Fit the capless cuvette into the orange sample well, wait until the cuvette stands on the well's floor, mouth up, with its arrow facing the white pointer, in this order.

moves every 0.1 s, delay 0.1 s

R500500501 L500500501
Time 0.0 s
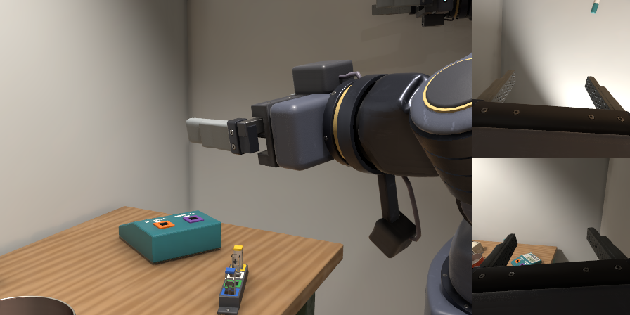C512 R569483521402507517518505598110e672467448 L505518379443507582419514442110e588462362

L500502503499501499500
L500504507497502499500
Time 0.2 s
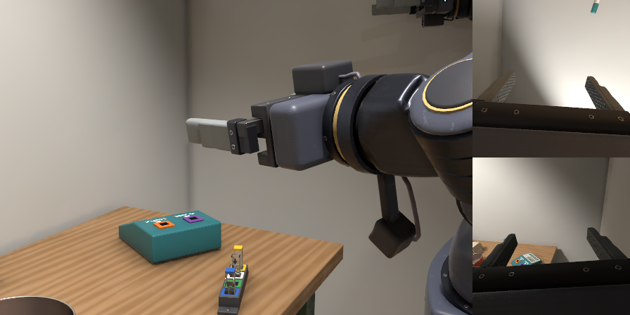C512 R569483521402507517518505598110e672467449 L505518379443507582419514442110e588462362

L500509515493505497500
L500515523490507495500
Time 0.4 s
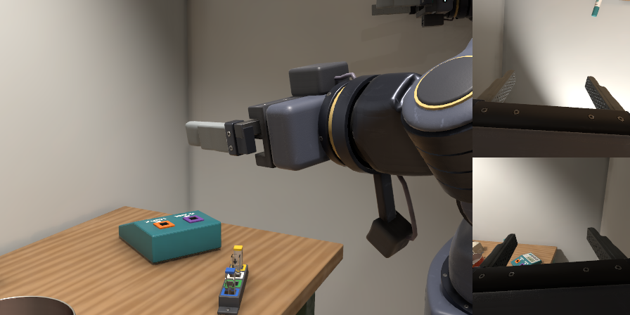C512 R568483521402507517518505598110e672467449 L505519381445510583418513444110e588462362

L499520527488509495500
L500521529487510495500
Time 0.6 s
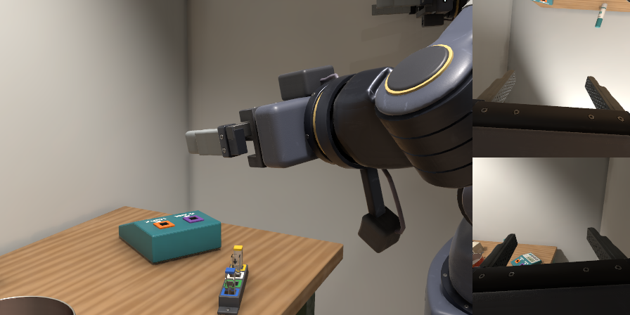C512 R569483521402507517518505598110e672467449 L505523386450519585416512448110e587461364

L500521529486511495500
L500521528485510495487
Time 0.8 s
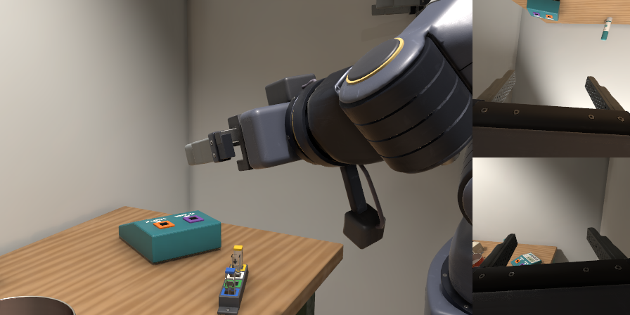C512 R568484521402507517518505598110e672467449 L505528393458529586412510454110e584460365

L500522528485510496500
L500522528485510496474
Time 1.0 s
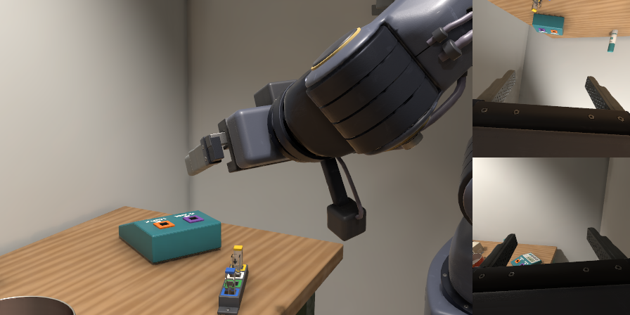C512 R568484521402507517518505598110e672467449 L504533398466540585409508459109e583460366

L500522526486510497500
L500521525486510498483
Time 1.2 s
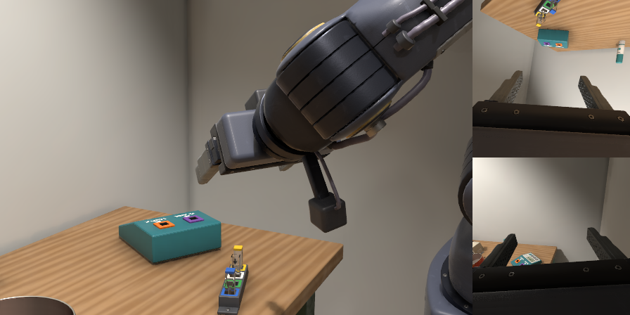C512 R568484521402507517518505598110e672467449 L504537404473550582406507465084e581459367

L500522526485511498500
L500522525485511498487
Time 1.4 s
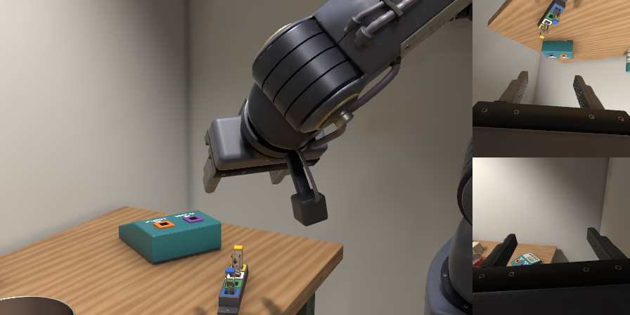C512 R568484521402507517518505598110e672467449 L504542410481559579404505472071e577459368

L499523524485511499500
L499524523485511500487
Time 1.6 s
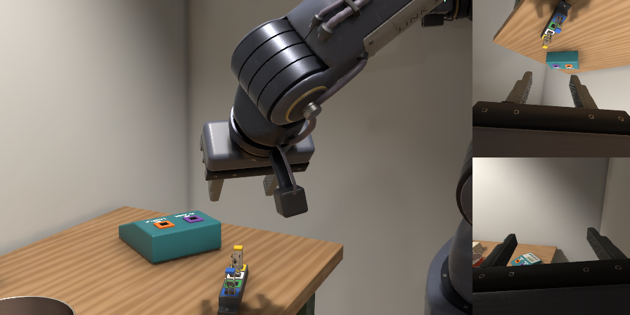C512 R568484521402507517518505598110e672467449 L504547415488568573402504480058e573459370

L500524522486510500500
L500525521486510500487
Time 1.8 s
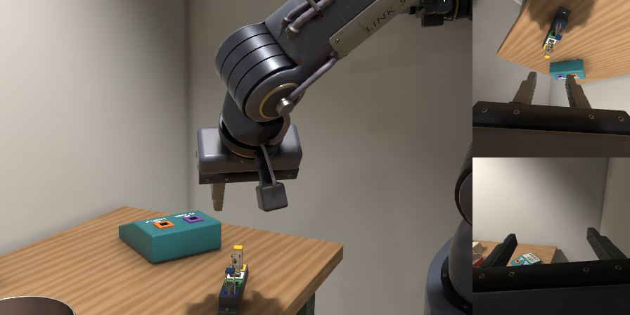C512 R568484521402507517518505598110e672467449 L504551418492573568401503486045e568458372

L499525520485511501500
L499525519485511501500
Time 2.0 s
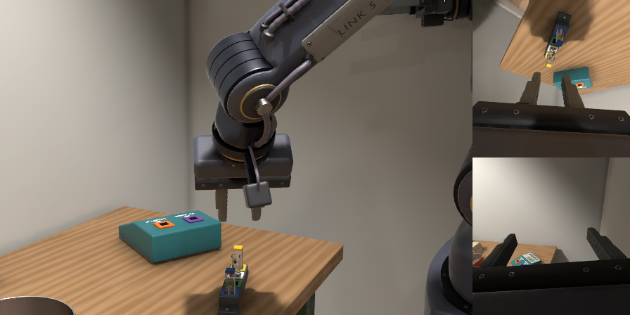C512 R568484521402507517518505598110e672467449 L504558424499582558400502495032e563458375

L500524518487510501500
L500522515489509502500
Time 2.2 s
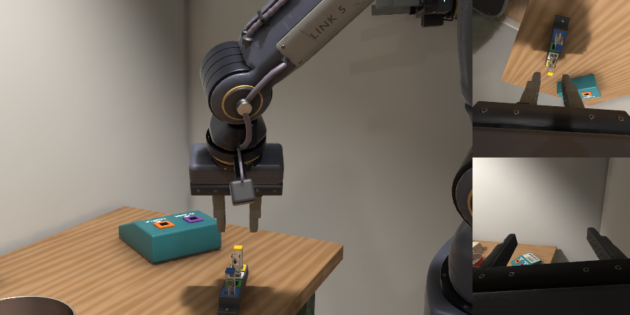C512 R568484521402507517518505598110e672467449 L503563428502587548400501503032e557459380

L500517510491507502500
L500511507494505501500
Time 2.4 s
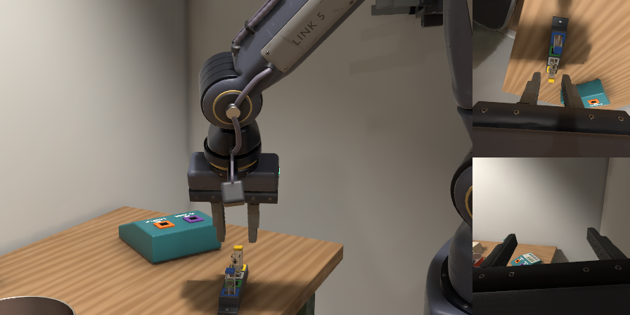C512 R568484521402507517518505598110e672467449 L503567431504590543400500508032e552459384

L500505503497502501500
hold
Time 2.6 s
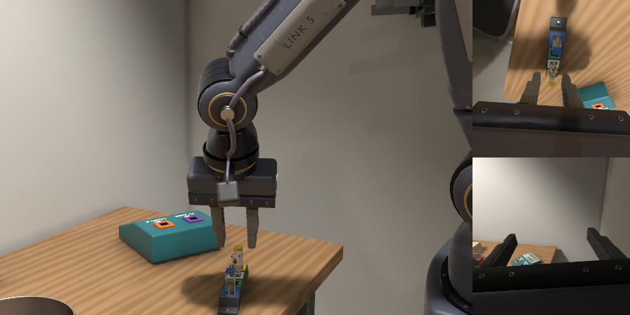C512 R568484521402507517518505598110e672467449 L503570432505592538401500513032e550460387

hold
hold
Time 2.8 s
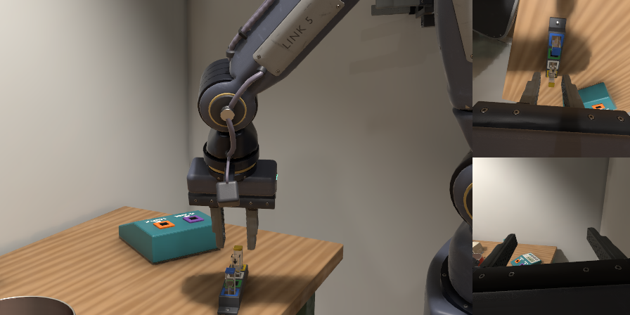C512 R568484521402507517518505598110e672467449 L503570432504593537401500513032e550460388

hold
hold
L501499500
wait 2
L501500501499500500500
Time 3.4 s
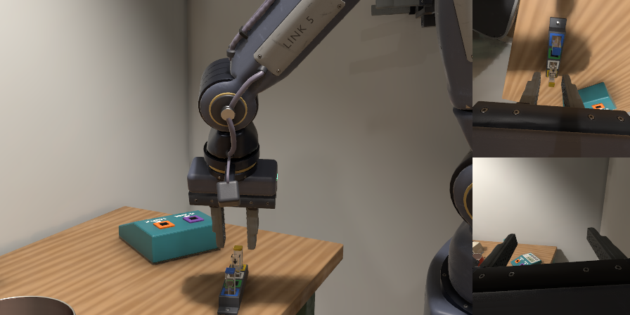C512 R568484521402507517518505598110e672467449 L503570432504593537401500513032e550460388

L500501503496500500500
L500504507492500501500
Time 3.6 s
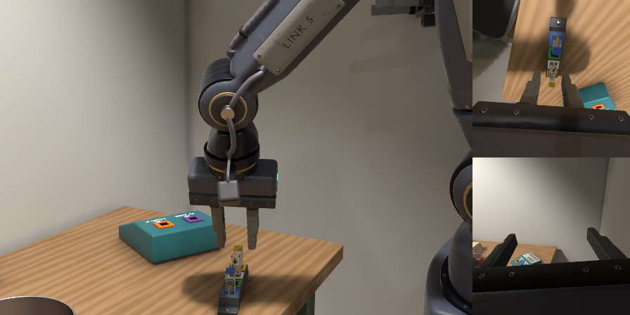C512 R568484521402507517518505598110e672467449 L503570433504593536401500513032e550460388

L500508510487500502500
L500511511484500502500
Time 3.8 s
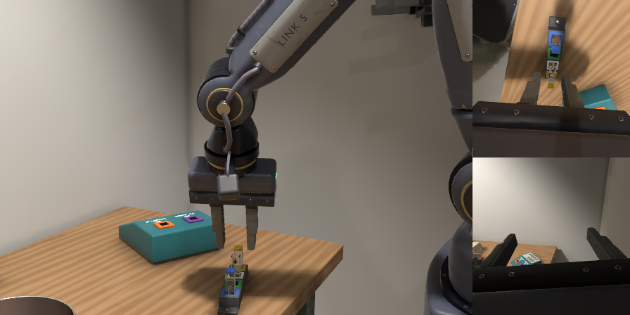C512 R568484521402507517518505598110e672467449 L503572434504595529401500513032e549460390

L500514509486500502500
L500515507489500502500
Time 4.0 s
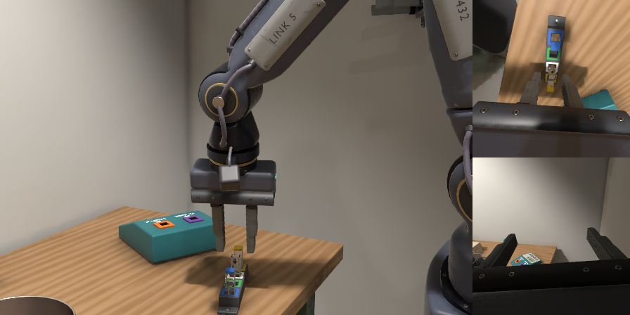C512 R568484521402507517518505598110e672467449 L503574437502598518401500513032e548460396

L501512504494500501500
L501509503
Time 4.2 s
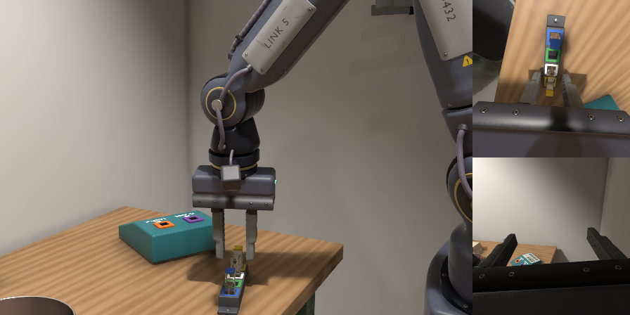C512 R568484521402507517518505598110e672467449 L503578438501599511401500513032e546460403

L501505501
hold
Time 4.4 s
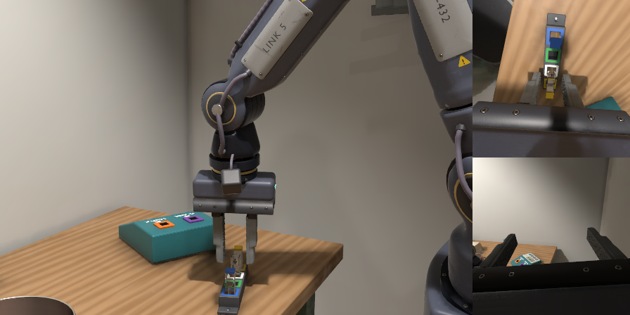C512 R568484521402507517518505598110e672467449 L503579439501599510401500513032e545461405

hold
L501499500500500500468
hold
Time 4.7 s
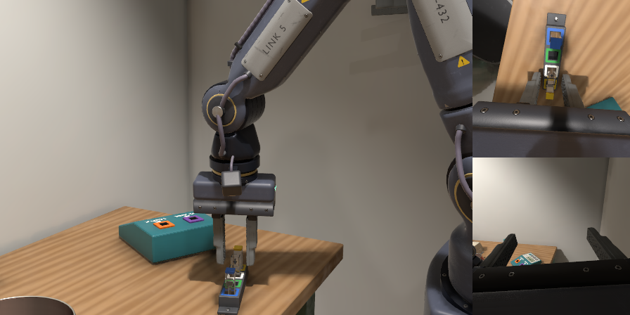C512 R568484521402507517518505598110e672467449 L503580439501599510401500513032e545461406

hold
hold
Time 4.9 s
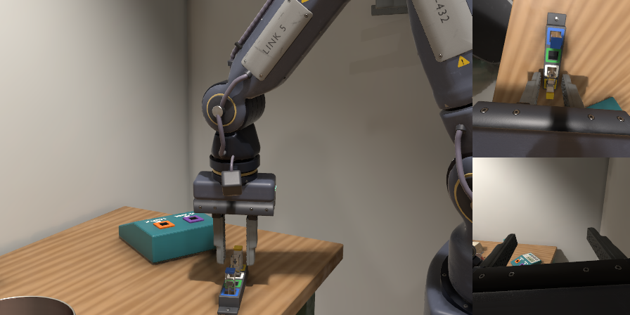C512 R568484521402507517518505598110e672467449 L503579439501599510401500513026e545461406

hold
hold
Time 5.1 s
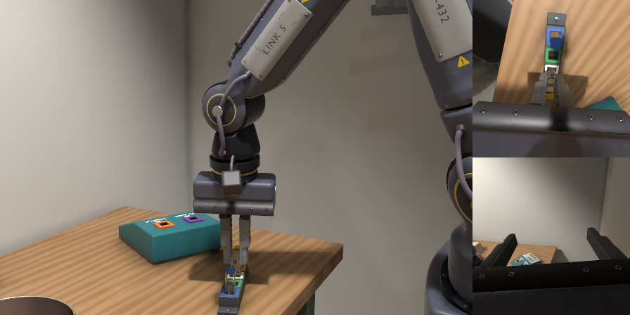C512 R568484521402507517518505598110e672467449 L503579439501599510401500513012e545461406

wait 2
L501495499
L501488499
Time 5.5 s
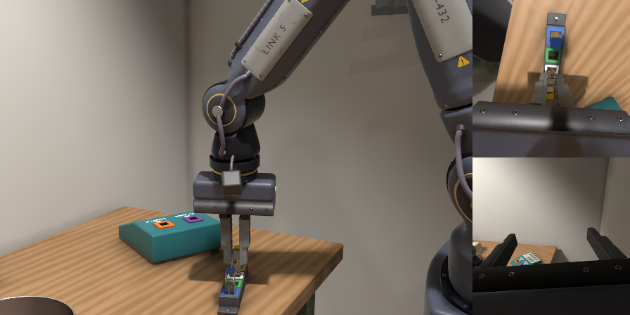C512 R568484521402507517518505598110e672467449 L503579439501599510401500513012e545461406

L500476500
L500467501500502500500
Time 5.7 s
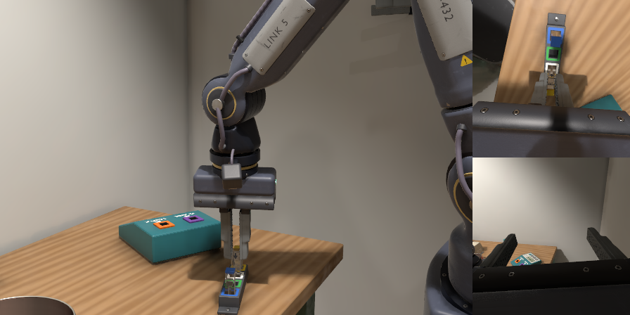C512 R568484521402507517518505598110e672467449 L503576438501599510401500513012e546461404

L498469503500509500500
L496479506500516500500
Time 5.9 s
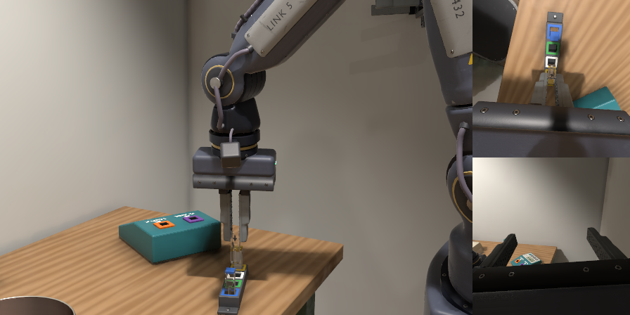C512 R568484521402507517518505598110e672467449 L503571439501599510401500514012e549459401

L494487508500519500500
L493490509500519500500
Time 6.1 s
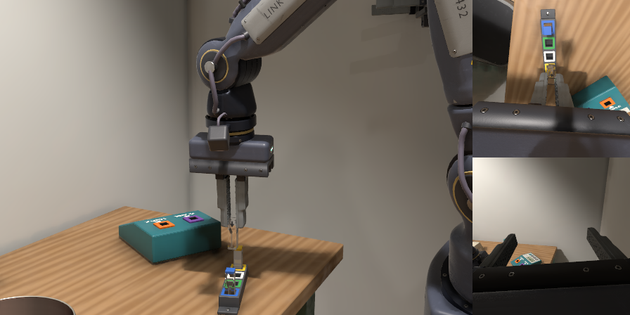C512 R568484521402507517518505598110e672467449 L501565440503599510404500528012e550459399

L493492509500519500500
L493494509500519500500
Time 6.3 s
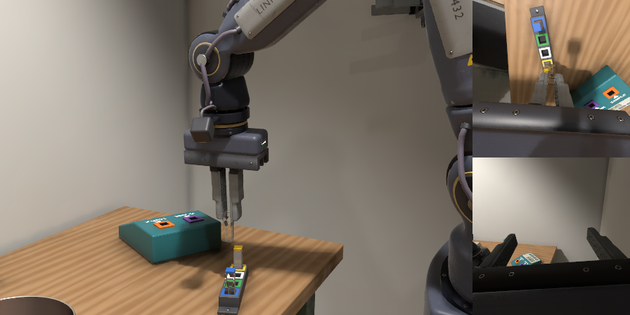C512 R568484521402507517518505598110e672467449 L500563442504599510409500542012e549459400

L493495509500519500500
L492495510500519500500
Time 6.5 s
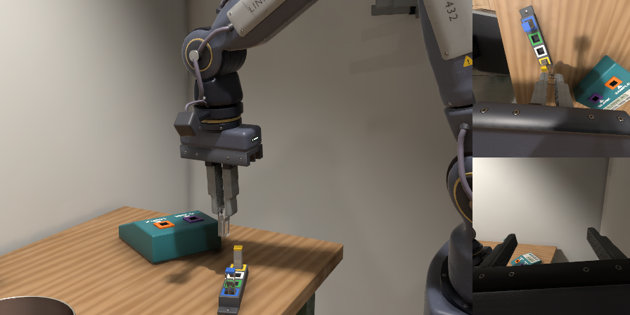C512 R568484521402507517518505598110e672467449 L498562444506599509416500554012e548460401

L492496510500519500500
L492496511500519500500
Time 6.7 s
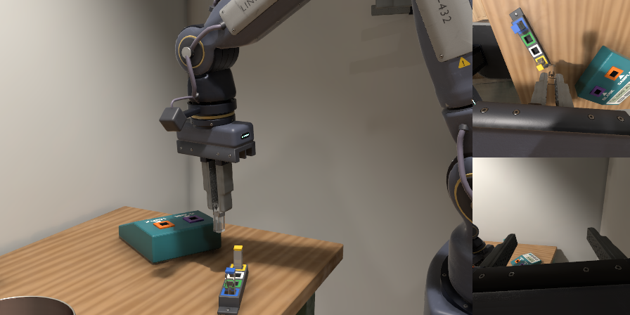C512 R568484521402507517518505598110e672467449 L496561446507599508424500565012e546460403

L492497511500519500500
L492497510500519501500
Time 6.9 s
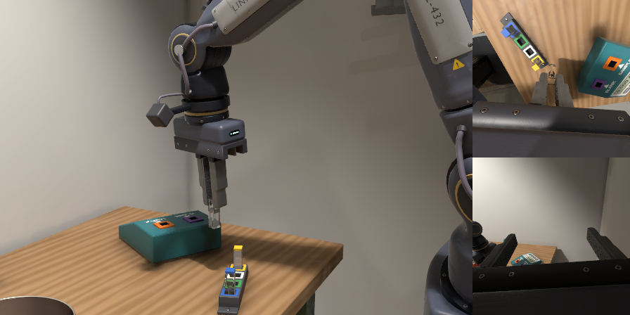C512 R568484521402507517518505598110e672467449 L494560449508599507434500575012e544462405

L492497510501519501500
L492498510501519500500
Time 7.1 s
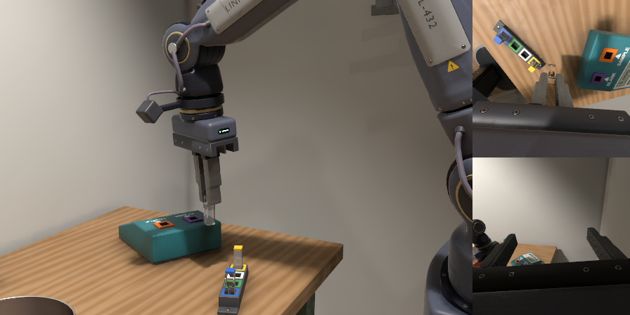C512 R568484521402507517518505598110e672467449 L492560451508599505446500584012e542463406

L492499510500519500500
L491499510500519500500
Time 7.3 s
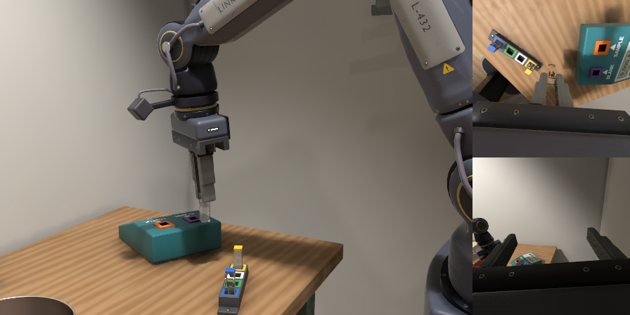C512 R568484521402507517518505598110e672467449 L491560453510599505459500591012e540464408

L492498510500519500500
L492499510500518500500
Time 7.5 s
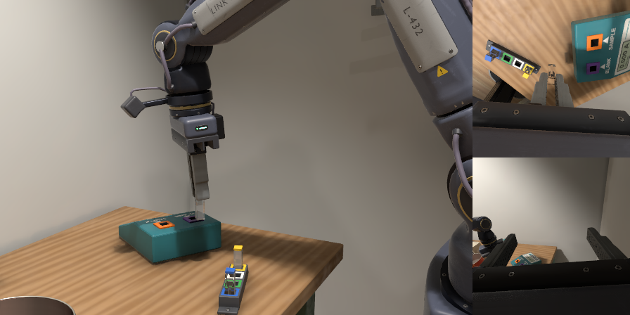C512 R568484521402507517518505598110e672467449 L488560455510599503472500596012e538465410

L492499510500518501500
L491500510500519500500
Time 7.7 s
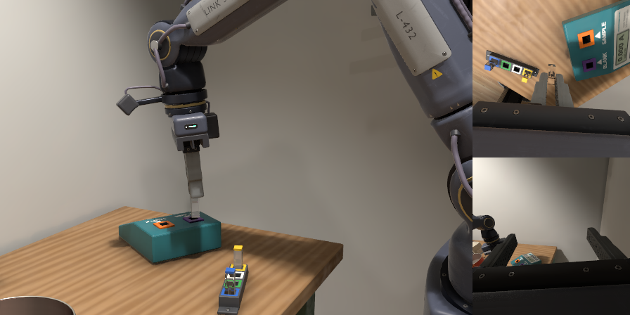C512 R568484521402507517518505598110e672467449 L487560458510599502485500599012e536467412

L491500510500519500500
L492501510500519500500
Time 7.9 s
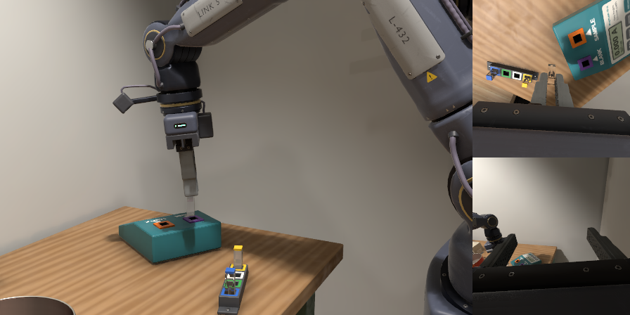C512 R568484521402507517518505598110e672467449 L485560459511599500496500600012e534469414

L492500511500519501500
L492500510500519501500
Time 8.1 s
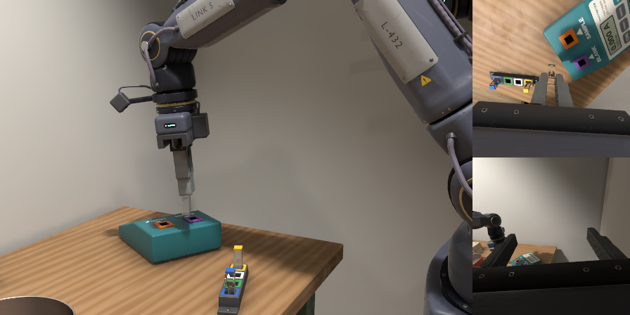C512 R568484521402507517518505598110e672467449 L483560462511599499510500599012e532471416

L491501510500519500500
L491501510500519500500
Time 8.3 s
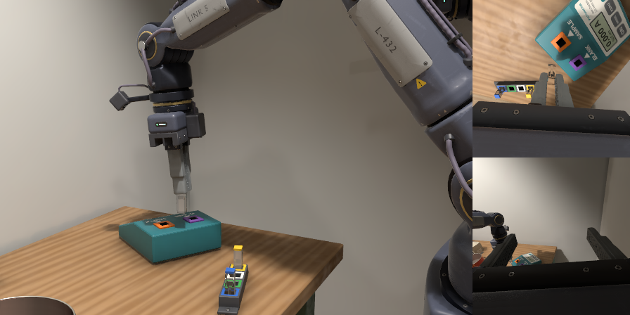C512 R568484521402507517518505598110e672467449 L481560464510599497528500596012e530472418

L492502510500519500500
L492502510501519500500
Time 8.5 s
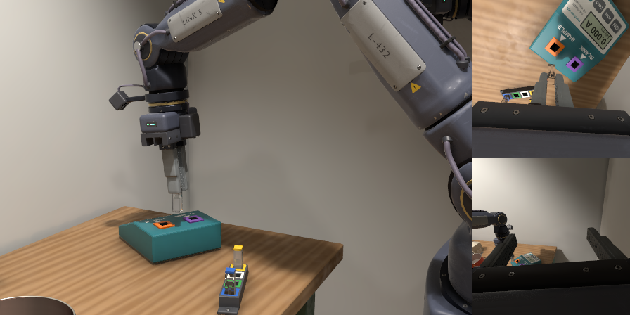C512 R568484521402507517518505598110e672467449 L478561467509599495541500591012e528475420

L492502510501519500500
L491502510500519501500
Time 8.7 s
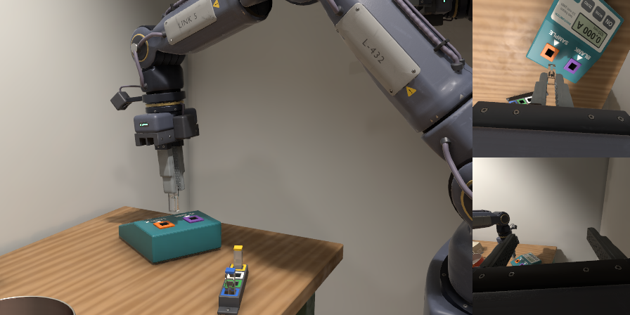C512 R568484521402507517518505598110e672467448 L477561469509599495553500585012e526477421

L492503510500519501500
L492503509500518500500
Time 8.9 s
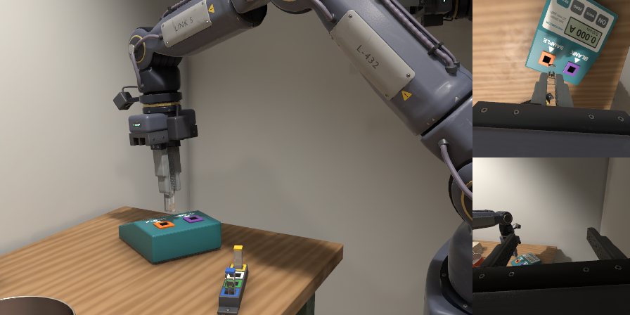C512 R568484521402507517518505598110e672467448 L475562471508599493565500576012e524479423

L493503509500517500500
L494503507500515500500
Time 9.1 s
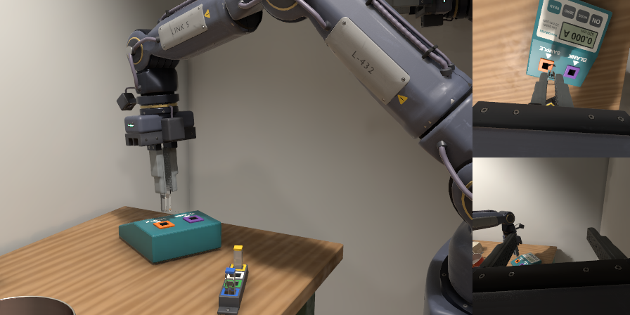C512 R568484521402507517518505598110e672467448 L473563473507599492575500567012e523481425

L496502505500511501500
L497501503500506501500
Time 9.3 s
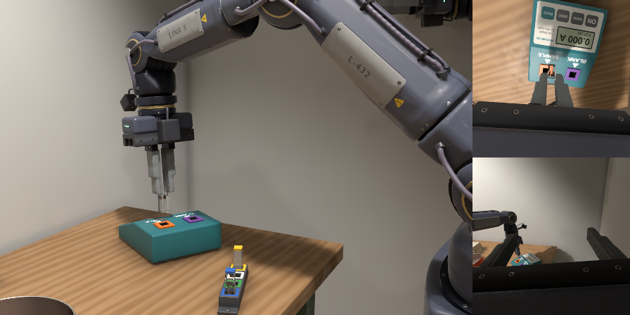C512 R568484521402507517518505598110e672467448 L471563475506599491581500558012e522483426

L499500502500503500500
hold
